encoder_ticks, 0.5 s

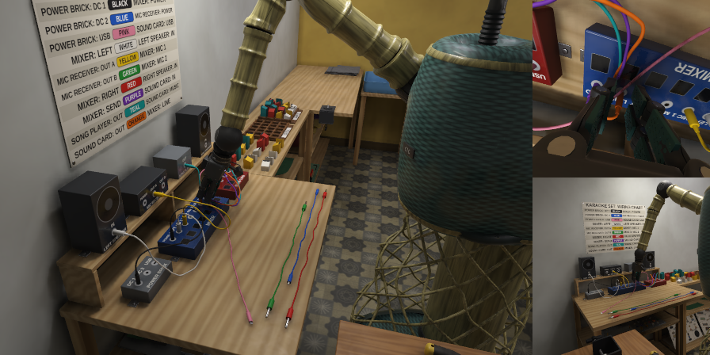R joints 129 9 6 112 -103 -19 120, 752 -262 92, 34 -16 -93, 41 91 -1, 24. Torso joints 667. Base. Camera 736 912 762, -14 -87 -46, -99 15 2
3511,2148,2120,3320,871,1837,3414,24,667,0,0,2048

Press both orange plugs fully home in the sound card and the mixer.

3510,2151,2120,3320,870,1841,3413,0,666,0,0,2048
